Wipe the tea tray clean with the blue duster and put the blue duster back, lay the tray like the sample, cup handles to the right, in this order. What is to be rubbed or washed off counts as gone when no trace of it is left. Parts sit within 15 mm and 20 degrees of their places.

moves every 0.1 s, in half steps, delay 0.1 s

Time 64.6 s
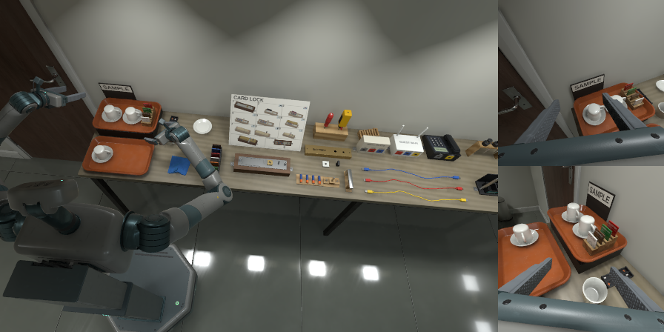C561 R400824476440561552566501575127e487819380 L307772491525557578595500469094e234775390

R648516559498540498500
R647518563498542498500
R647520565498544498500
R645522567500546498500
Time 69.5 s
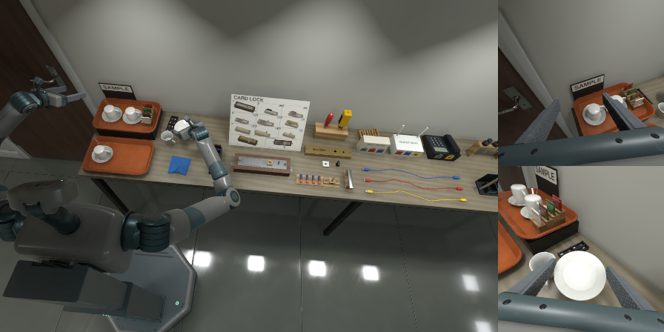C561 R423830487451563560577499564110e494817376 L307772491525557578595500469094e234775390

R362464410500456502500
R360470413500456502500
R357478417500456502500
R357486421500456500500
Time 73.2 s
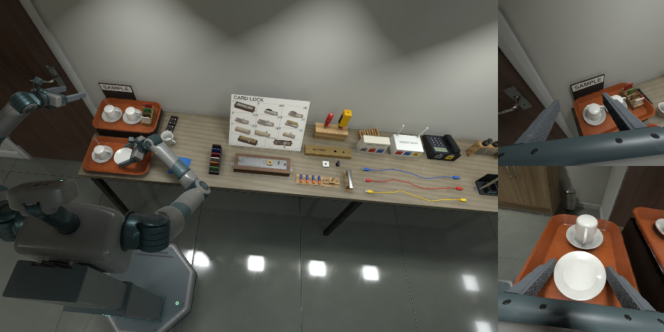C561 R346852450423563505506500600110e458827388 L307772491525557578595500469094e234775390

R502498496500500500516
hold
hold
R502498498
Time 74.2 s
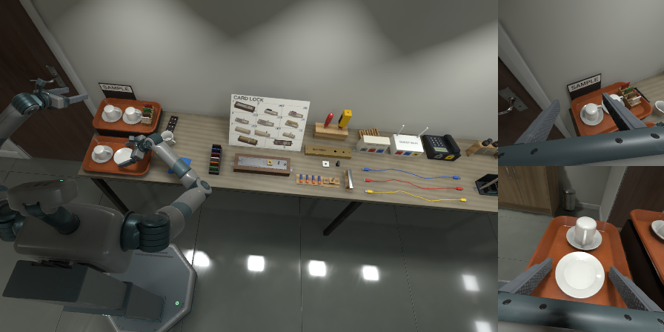C561 R349848450423563507508500600126e462826388 L312775491530556577593500464094e235777390

R603446471500518500500e586500459 L608560478506524499500
R621444465500520500500 L622566473506522497500
R630448460500520500500 L629566472506518497500
R633450457500520500500 L631566470506514497500e565570531
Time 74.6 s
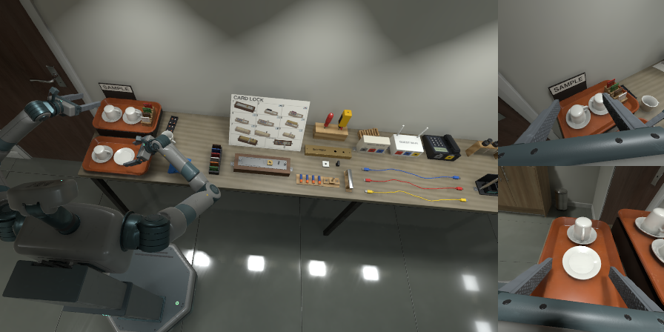C561 R365839446424563515519500598126e477825380 L328785488539554575589500454094e240785392

R633454453500520500500 L633564473504510497500
R635456453500520500500 L631562472504506497500
R635460451500520500500 L633560473504502497500
R635462451500522500500 L631560473504498499500
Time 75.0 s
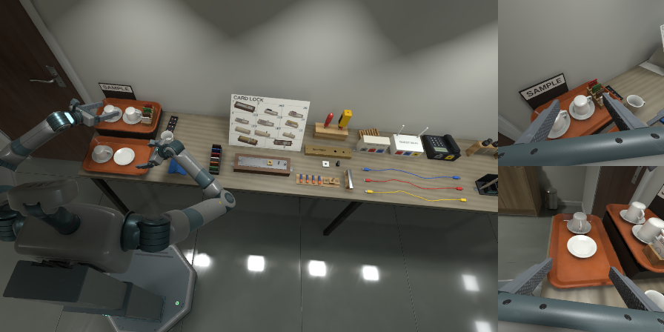C561 R386832440426563523530500595126e495822369 L348795484544551574586500449094e251796398

R636464449500522500500 L631558473504496499500e613578533
R636466449498522500500 L629558472504492499500
R636466449498522500500 L629558472504490497500
R636468447500522500500 L628558474504486497500
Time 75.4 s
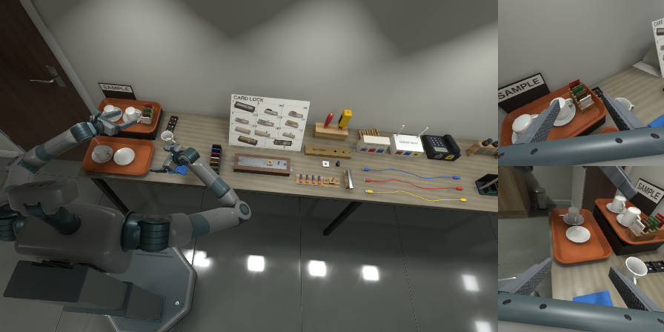C561 R407827432430563532541500591126e513815352 L368805480543549576587500451094e269808403

R632470446500522500500 L628556474504484497500
R624472449500520500500 L626556474504480499500e651570501
R611476456500518500500 L622556475506478499500e654566494
R583480466500512500500 L607552480504476499500e647558487
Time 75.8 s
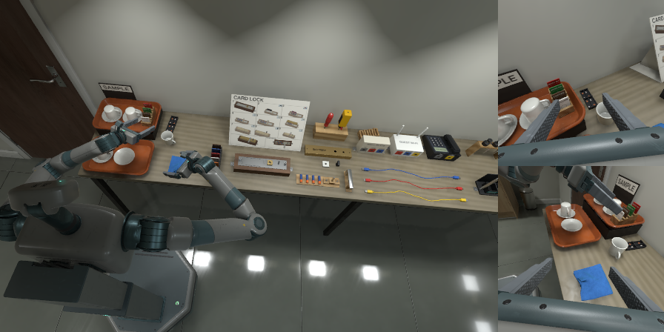C561 R428823424434563540552500585126e528801333 L388814477536547580591500459094e292819404

R555486477500508500500 L589544483504474499500
R528490485 L562534490502476498500
L537524493500478498500
L519514496
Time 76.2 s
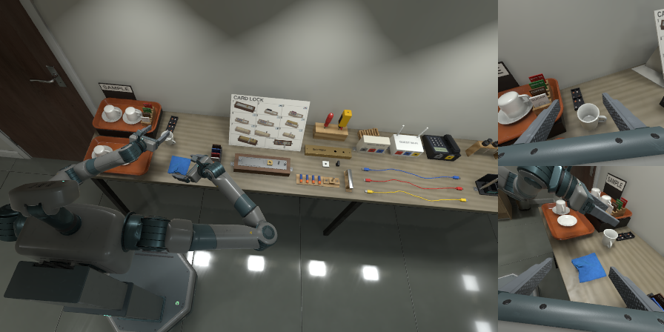C561 R438821421436563543556500583126e532793326 L402821474526545585596500471094e310825401

L506506497500492500500
hold
hold
hold
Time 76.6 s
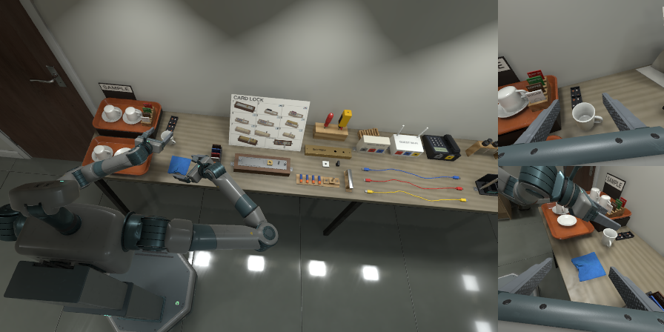C561 R438821421436563543556500583126e533793326 L404823474521545586597500476094e313825401

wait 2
R496498499
L496498499
L494498499
R496498498
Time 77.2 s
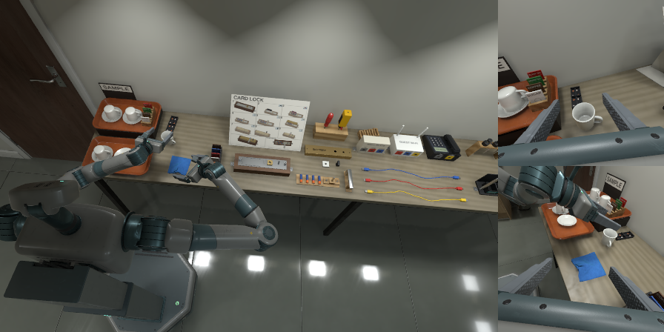C561 R438821421436563543556500583126e532793326 L404823474521545587597500476094e313825401

hold
hold
hold
L502512502494500501500
L503530510488500502500
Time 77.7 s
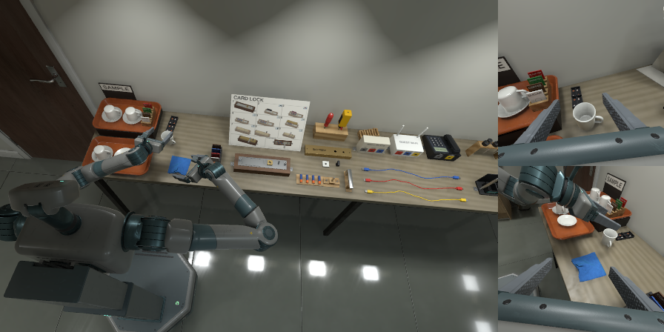C561 R438821421436563543556500583126e532793326 L403823475521546586597500476094e312825401

L505556521486500502500
L508574529
L506578531
L506570529
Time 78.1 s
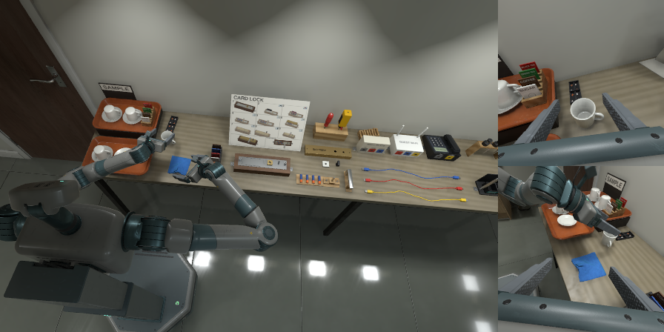C561 R438821421436563543556500583126e532793326 L405833479520552583597500476094e314826400

L503554523
L502542516
L501526510
hold
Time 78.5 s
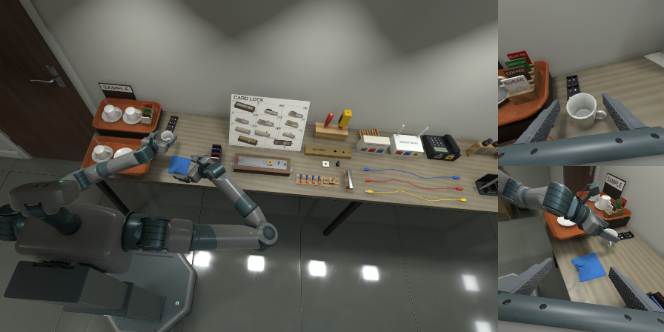C561 R438821421436563543556500583126e532793326 L406841482521552583597500476094e314827399

hold
hold
hold
R498498498500500500460 L498498498500500500460
R498498498500500500460 L498498498500500500460
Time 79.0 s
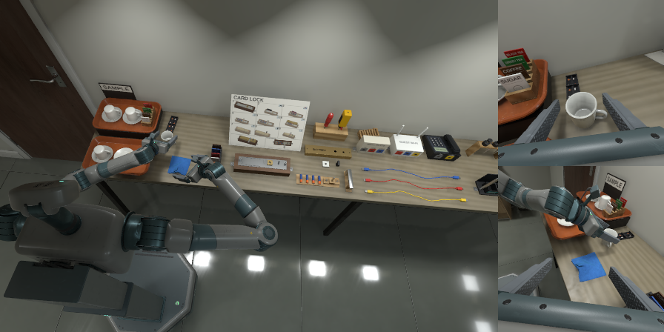C561 R438821421436563543556500583123e532793326 L406842482521552583597499476094e314827399

R498498498500500500477 L498498498500500500460
L498498498500500500490
R496498498500498498500 L498494498500500500490
R491494495504488497500 L498476498498502500490
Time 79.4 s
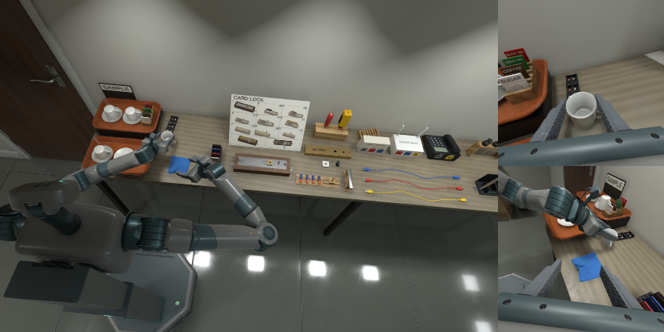C561 R438821421436563543556500583085e532793326 L406842482521552583597500476064e314827399

R483490492511476495500 L499456496494504497500
R479488489517466494500 L501450492485508490500
R479488487523460493500 L504456486474512483500e486480518
R481488490525458491500 L505468478465516477500e482482516
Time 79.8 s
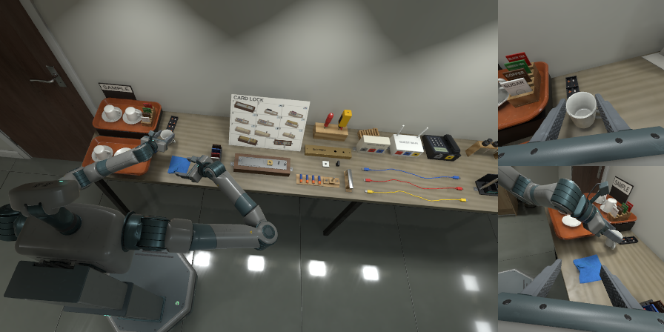C561 R436820420432563539545494589085e532794328 L406837482524555580596496474064e312825402

R483490490527456491500 L504474472461518475500
R483490490527456491500 L502478466459518475500
R483490490529456492500 L503480462457518476500
R481490490529456492500 L501482458457516476500
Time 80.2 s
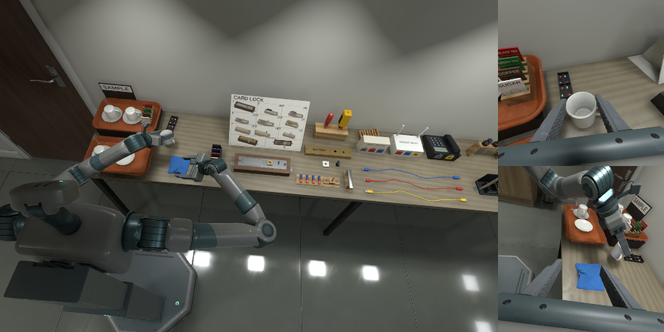C561 R433818418427561531523479595085e531796330 L407833478538566564592478468064e309822404

R481490490529456492500 L502482454454514478500
R481490490529458492500 L500484450454514478500
R483490492529458492500 L498486449454512478500
R481490491531458492500 L497486447454512478500e494500499
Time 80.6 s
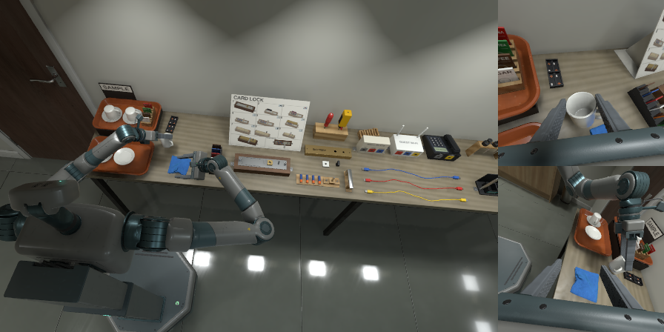C561 R431817417423560523499463593085e529799334 L407831471551574544586459469064e306820405

R483492492531458492500 L497486445454510478500
R481492491531458494500 L497486443454508478500
R481494491533458494500 L497488443454506478500
R481494493533460494500 L497488445454504478500
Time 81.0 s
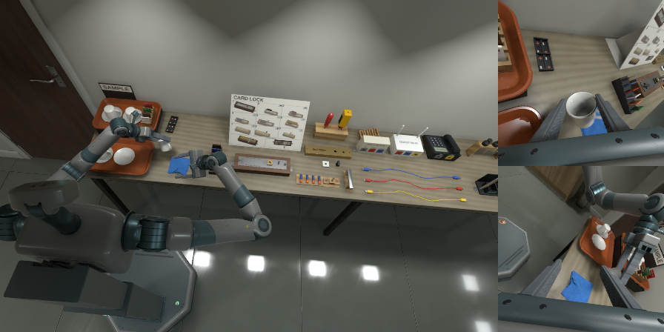C561 R428816416421560515477449583085e526802339 L407830463562575522578442477064e305821404

R480494495533460492500 L495488447454504480500
R480494495535462492500 L496488451456502480500
R480494495535462492500 L496490453460502481500
R478496497535462492500 L496490453460500481500
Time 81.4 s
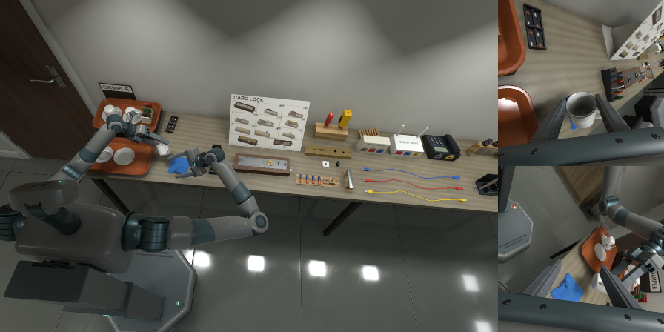C561 R425816416421560509459436565085e523804344 L407828455570571503571430491064e305823403

R478496499537464493500 L496488453458498478500
R478496499537464493500 L496486453454496478500e510528473
R478496501537466491500 L494486455455494476500
R478496501537466491500 L496486455455494476500
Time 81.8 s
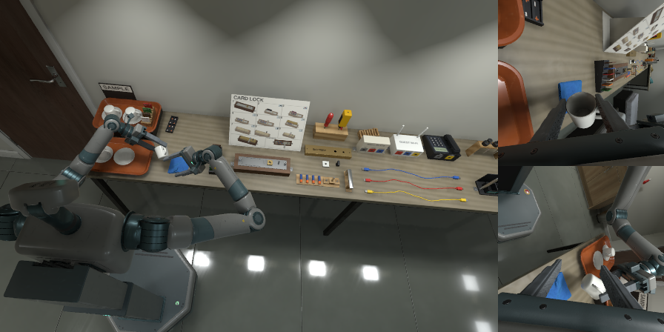C561 R422815416422562506446427542085e520806348 L406827448578562489563423509064e306827399

R475498503540466489500 L495486457455494476500
R475500503540466489500 L495486459455494474500
R475500505540468489500 L495484461457492474500
R475500505540470487500 L494486467465492477500
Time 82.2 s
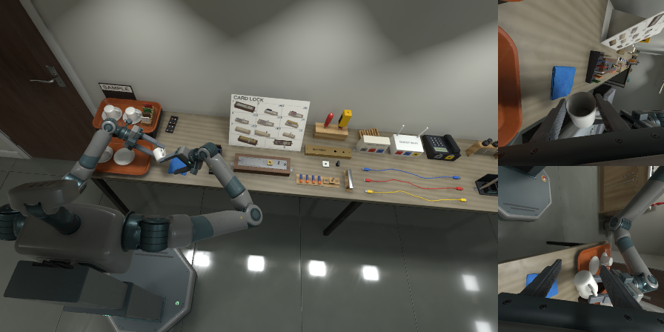C561 R419815416424565505436424515085e517808353 L406825442586547478552420531064e306833392

R475500507540472487500 L495488475472494482500
R473502507534478488500 L496492483
R475502509528486489500
R481500508
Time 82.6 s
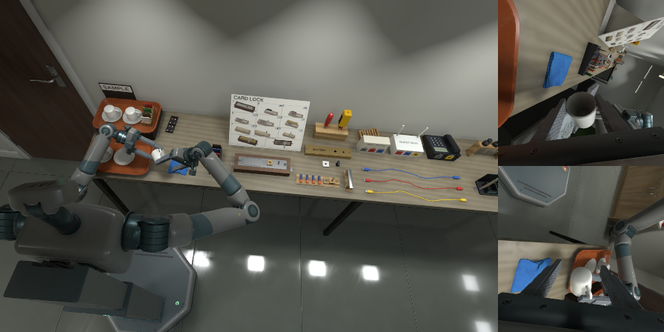C561 R415816418428569508431428491085e514809357 L406824438590536475543421544064e306837388

hold
R494498499504500499500
R496498498
hold
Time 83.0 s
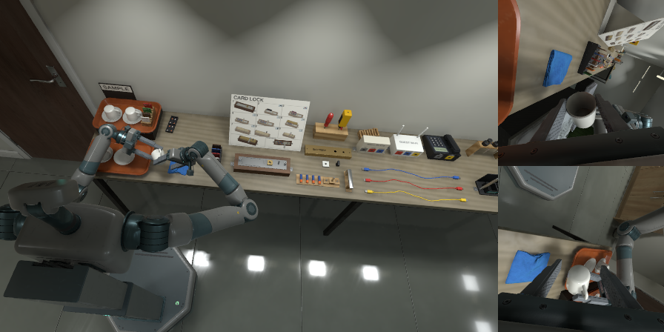C561 R414816419429570510430430485085e514809358 L406824438590535475543421544064e306837388

hold
R486508512
R475516525
R465524538
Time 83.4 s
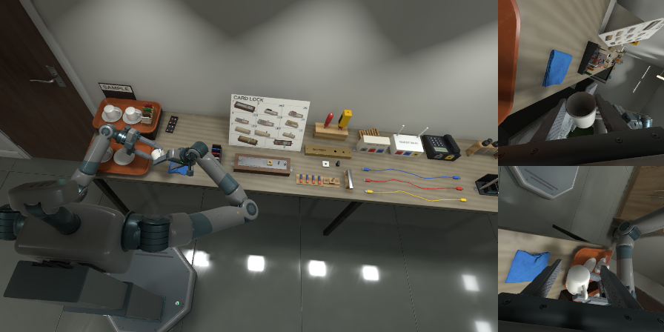C561 R413817419429570511430430485085e512810360 L406824438590535475543421544064e306837388

R462526542
R465524538
R470518530
R479512520
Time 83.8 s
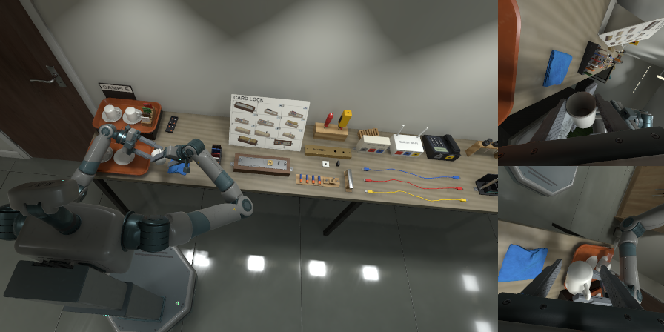C561 R407821426429570510430430485085e507813365 L405824438590535475543421544064e306837388

hold
hold
hold
hold
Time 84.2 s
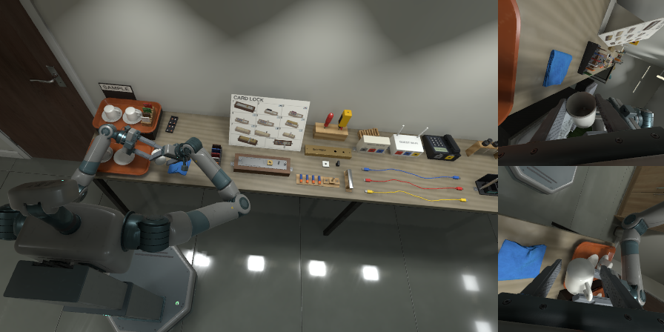C561 R406822428429570510430430485085e505814366 L406824438590535475543421544064e306837388

R498498498500500500460
R498498498500500500460
R498498498500500500460
R498498498500500500490
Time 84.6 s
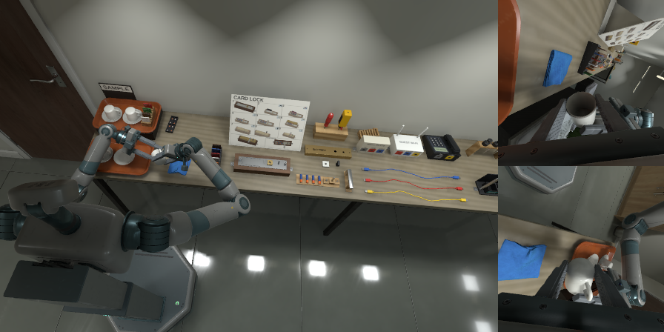C561 R406822428429570510430430485056e505814366 L406824438590535475543421544064e306837388

R498498498500500500490
R498498498500500500490
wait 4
L498498498500500498524
hold
hold
hold
R501494490500502500500 L495500507
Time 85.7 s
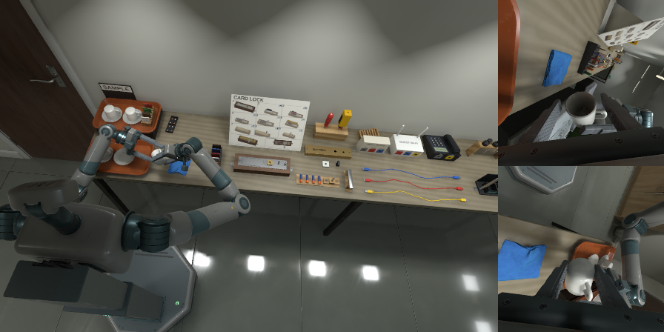C561 R406822428429570510430430486056e505814366 L406824438590535475542421544088e306837388

R507490479498502502500 L487506523
R508488471489508505500 L477508535504500502500
R504486470479514509500 L469510536507500507500
R493486475468522514500 L456510531517500512500
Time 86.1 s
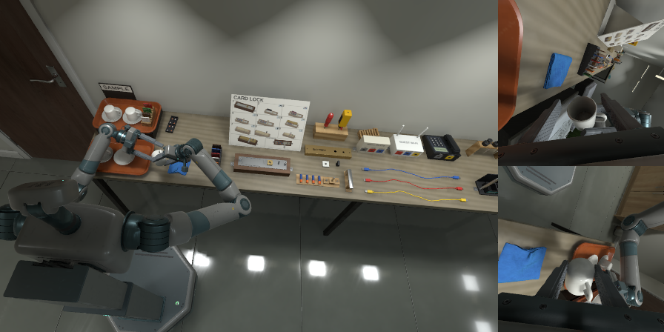C561 R407821425428569510430429489056e507814363 L404825441590535475543421544088e305835390

R484486480464526515500 L438512526526498519500
R474484483462528515500 L417508521535498525500
R467484488460530515500 L397506519541498529500
R457484490460530515500 L379502515542500532500e411476503
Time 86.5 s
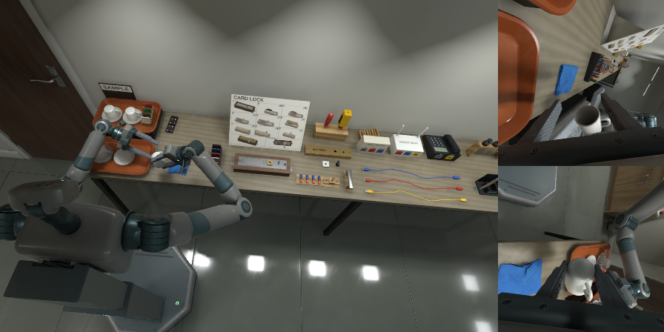C561 R405819422424565507436424513056e507815362 L394827446586547481551420533088e296832392

R450486496460532513500 L365500511542500532500
R443488501462532513500 L356496510542500532500
R439490506462534511500e454530524 L350490507541500529500
R434494512462534511500 L346488504541500529500
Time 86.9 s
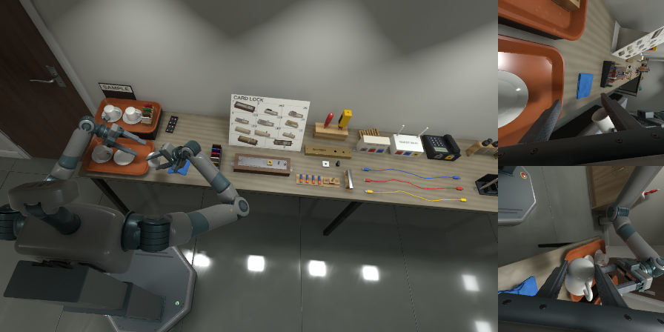C561 R397817422421561507446425539056e502818365 L374827448577564495564425515088e280828391

R429496517462534511500 L344484502541500529500
R424500524462536511500 L343482500540498531500e388462461
R421502530464536510500 L345476500540498531500e391462454
R421506534464538510500 L347474500540498531500e394460450
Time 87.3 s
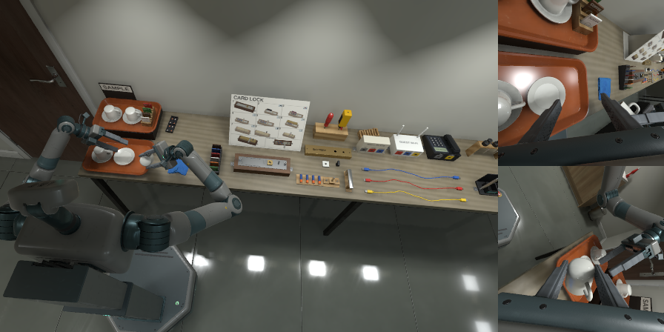C561 R386817425419558510460434563056e493823370 L349825449565575511575434500088e261822385

R421510536466538510500 L353468501543500530500e396456446
R420512540466540510500 L357468502542500532500e401456441
R420514542466540510500 L365464503542500532500e407454440
R422516544468540510500 L376462504539498529500e419456441
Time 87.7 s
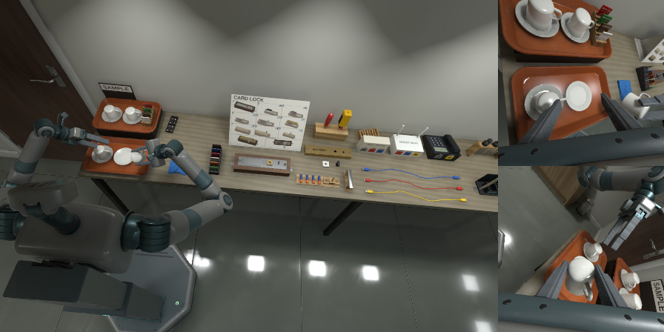C561 R374819431419556515478446581056e481828375 L326820449553580529585449487088e245815375

R425520547468540510500 L393464504535498527500e431460445
R427522547468540510500 L409464504533498524500e442466450
R431522548468542510500 L419464506531498524500e450468453
R436522546470542510500 L421462506533498524500e452470449
